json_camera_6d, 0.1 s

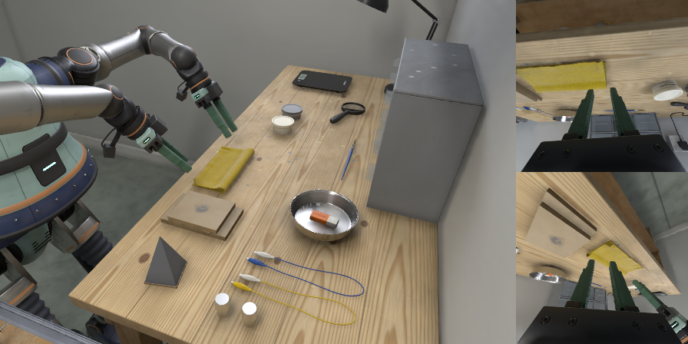R -175 -22 890, 55 52 65, -37 -55 75, 28. L -79 -118 1059, 52 81 27, 36 -50 79, 31. Camera 1461, 2 -82 -57
{"right": {"position": [-0.175, -0.022, 0.890], "rotation": [-0.748, 0.655, 0.108, -0.371, -0.548, 0.750], "gripper": 0.028}, "left": {"position": [-0.079, -0.118, 1.059], "rotation": [-0.771, 0.314, 0.554, 0.363, -0.498, 0.788], "gripper": 0.031}}

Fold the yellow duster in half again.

{"right": {"position": [-0.201, -0.020, 0.845], "rotation": [-0.770, 0.629, 0.111, -0.346, -0.557, 0.755], "gripper": 0.031}, "left": {"position": [-0.073, -0.119, 1.058], "rotation": [-0.836, 0.206, 0.508, 0.371, -0.469, 0.801], "gripper": 0.034}}
